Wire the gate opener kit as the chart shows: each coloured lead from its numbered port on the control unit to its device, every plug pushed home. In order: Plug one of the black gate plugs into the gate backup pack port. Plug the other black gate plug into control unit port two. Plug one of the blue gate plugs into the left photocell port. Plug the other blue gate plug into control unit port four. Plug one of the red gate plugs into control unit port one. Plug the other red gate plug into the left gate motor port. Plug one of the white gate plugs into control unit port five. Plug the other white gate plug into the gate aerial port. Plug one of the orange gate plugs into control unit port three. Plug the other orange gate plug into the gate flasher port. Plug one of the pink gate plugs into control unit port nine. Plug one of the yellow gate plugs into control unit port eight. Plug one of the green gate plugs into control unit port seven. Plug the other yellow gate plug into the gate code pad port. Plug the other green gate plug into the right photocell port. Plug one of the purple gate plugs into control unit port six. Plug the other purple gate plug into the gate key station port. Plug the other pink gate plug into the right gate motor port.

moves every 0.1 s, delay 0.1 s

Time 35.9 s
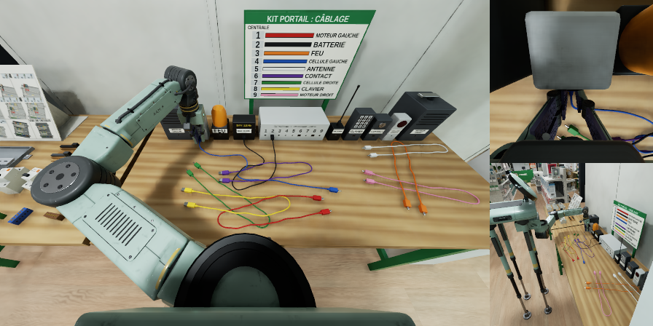C550 R451618381500600508600500499014e420570292 E500550

R500500507e503497505
R500500508e503495504
R500500508e503498505
R500500509
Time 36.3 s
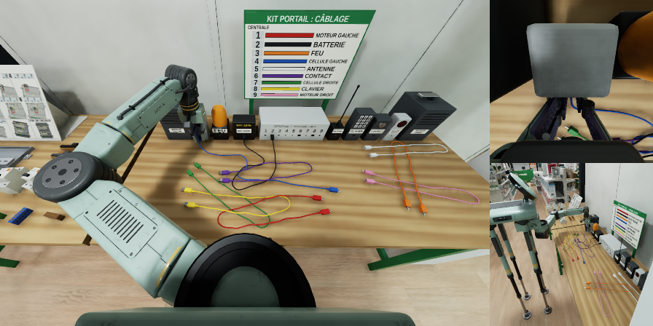C550 R451617383500600507600500499014e421569294 E500550

hold
R500501507
hold
hold
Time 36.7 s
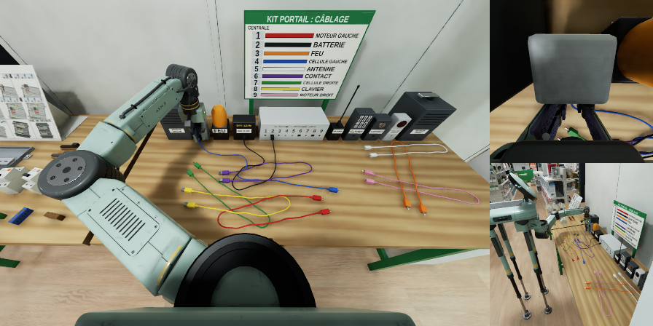C550 R451617384500600507600500499014e421570295 E500550

R500501503
R500501501
R500500499
R500500498
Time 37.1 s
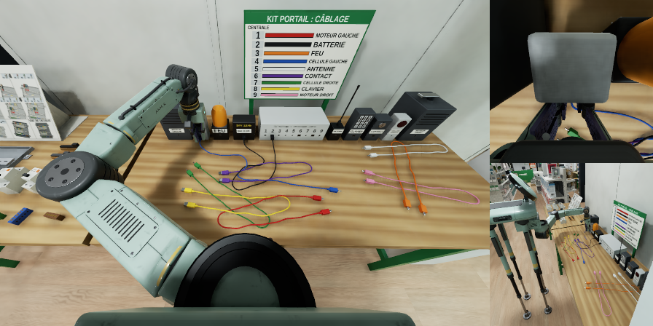C550 R451618383500600509600501499014e421570294 E500550

hold
hold
R500500498499500499510
R500500498499500499505
